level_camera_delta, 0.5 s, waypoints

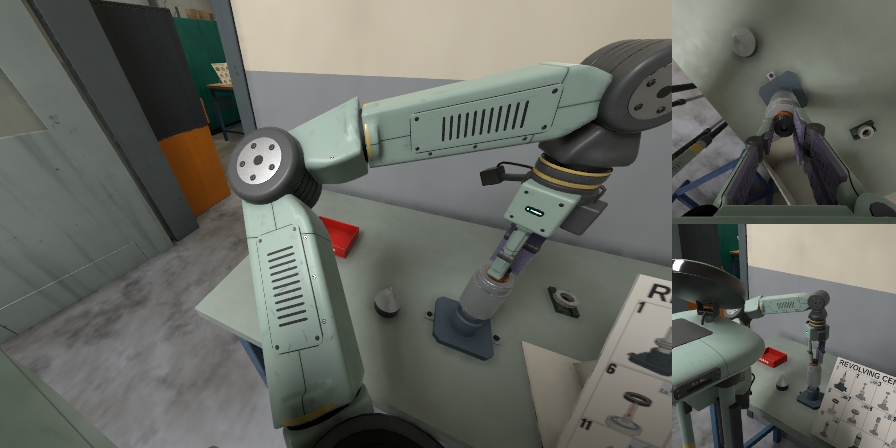R 271 275 243, 0 100 0, 81 0 58, 24. Base. Camera 481, 0 62 78, 100 0 0

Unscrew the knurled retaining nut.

R499499499500476500489 B500500500
